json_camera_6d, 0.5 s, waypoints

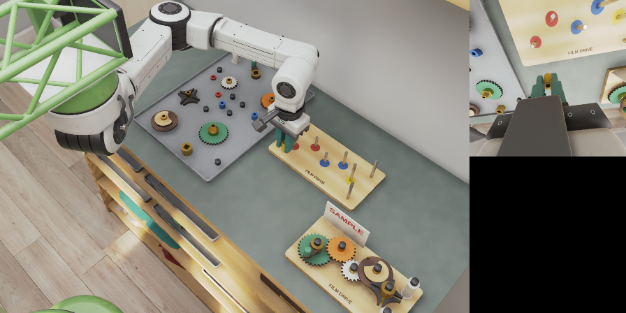R 128 -31 1272, 1 61 80, 71 55 -43, 16. Base. Camera 1916, -2 -60 -80
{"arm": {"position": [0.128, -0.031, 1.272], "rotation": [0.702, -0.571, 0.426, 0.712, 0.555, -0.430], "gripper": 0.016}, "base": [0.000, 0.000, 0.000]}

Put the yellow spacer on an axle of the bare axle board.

{"arm": {"position": [0.298, -0.009, 1.206], "rotation": [0.702, -0.574, 0.421, 0.712, 0.553, -0.432], "gripper": 0.000}, "base": [0.000, 0.000, 0.000]}
